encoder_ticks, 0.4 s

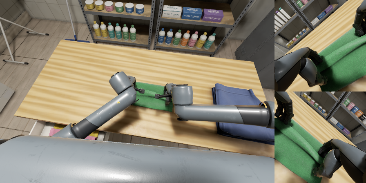R joints 41 61 -90 123 11 -65 99, 429 -129 840, -13 2 -99, 99 -5 -13, 48, tips 17 15 123, 27 79 124, 6 79 124, -16 80 121. L joints 3 22 -45 110 -3 -76 46, 455 71 841, -14 0 -99, -99 8 14, 48, tips 17 -14 123, 27 -79 124, 6 -80 124, -15 -79 121. Torso joints 747. Base. Head 5 62. Camera 115 5 1482, 47 4 -88, 9 -100 0
2513,2742,1026,3444,2177,1308,3176,48,17,15,123,27,79,124,6,79,124,-16,80,121,2085,2293,1538,3305,2015,1184,2574,48,17,-14,123,27,-79,124,6,-80,124,-15,-79,121,747,0,0,2048,2104,2752

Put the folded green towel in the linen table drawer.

2483,2754,1017,3483,2133,1283,3196,48,17,15,123,27,79,124,6,79,124,-16,79,121,2037,2309,1522,3354,1983,1180,2584,49,17,-15,123,27,-79,124,6,-79,124,-16,-79,121,747,0,0,2048,2102,2751
